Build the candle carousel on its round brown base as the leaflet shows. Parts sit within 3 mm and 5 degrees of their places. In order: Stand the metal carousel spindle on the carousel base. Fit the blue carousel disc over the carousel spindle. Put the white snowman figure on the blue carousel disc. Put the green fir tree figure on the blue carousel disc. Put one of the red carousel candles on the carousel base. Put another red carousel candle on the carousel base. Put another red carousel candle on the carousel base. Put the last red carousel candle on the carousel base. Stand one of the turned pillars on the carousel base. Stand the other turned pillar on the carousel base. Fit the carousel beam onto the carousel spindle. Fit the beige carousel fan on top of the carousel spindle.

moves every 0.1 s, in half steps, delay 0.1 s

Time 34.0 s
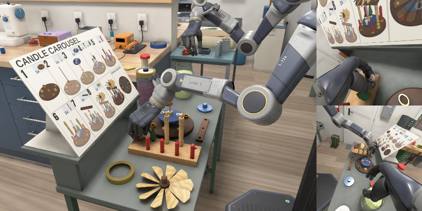C528 R541587540520595477437495422033t515522624i524571625m507571625r490540566l479540559e604581550 L479635449494599512590501544019t515472625i524437626m506438625r490460566l478461559e562581398

Lt500493498l501500497
L501488498i500503499r500500497
L501470498t500495499l500500498e489490495
L502448501500498500500r500499498l500499498e483486493
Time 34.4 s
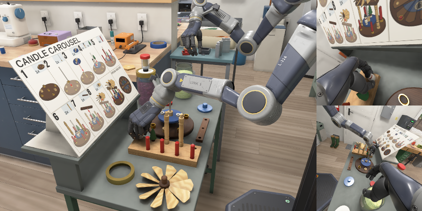C528 R541587540520595477437495422033t515522624i524571625m507571625r490540566l479540559e604581550 L478634449494599512590501544017t515469624i524436625m506438626r490460562l479460556e561581397

L502430501501494498500e478484497
L502414499499492498500t500493499r500499498l500499498e475480501
L508406500499492498500e472476504
L526414504498490499500t500492498m500504498e478482504
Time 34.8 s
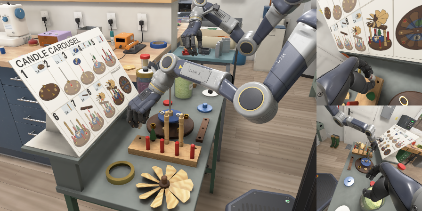C528 R541587540520595477437495422033t515522624i524571625m507571625r490540566l479540559e604582550 L479620449494599512588500547018t515470625i524436625m506438626r490459560l479459554e558578396

R502500499 L554434508496488499500i499503499r499499498l500500499
L578464511497488497500
L591498517497490497500m500505499
L590522527497490497500
